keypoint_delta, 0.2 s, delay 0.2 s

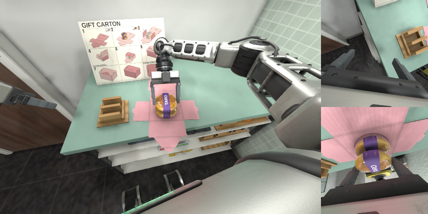R 24 333 311, 6 77 -64, 100 0 9, 90. L -426 275 261, 18 89 42, 92 0 -39, 110. Base. Head -19 50. Camera 1195, 0 77 64, 100 0 0

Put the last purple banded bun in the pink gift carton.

R500512500482502500519502503 L500500500 B500500500
